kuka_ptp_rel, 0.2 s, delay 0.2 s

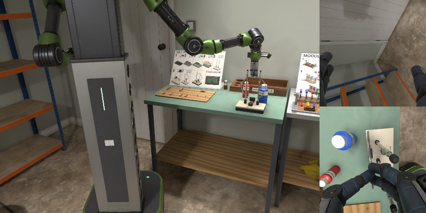R joints 84 31 68 31 -78 121, 194 -823 950, -5 -1 -100, -90 44 4, 0, tips 0 -5 141, 12 1 145, -12 1 144. L joints 2 -50 137 1 -67 -2, 315 222 959, 87 0 -50, -50 0 -87, 126, tips 0 75 145, 12 -74 147, -12 -74 147. Torso joints 715. Base. Camera -1282 -335 1367, 93 6 -37, 4 -100 -6

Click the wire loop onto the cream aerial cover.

R: PTP_REL {A1 0.01, A2 -0.08, A3 0.19, A4 -0.01, A5 -0.08, A6 0.04}
L: PTP_REL {A1 0.09, A2 0.03, A3 -0.07, A4 0.05, A5 0.03, A6 -0.10}
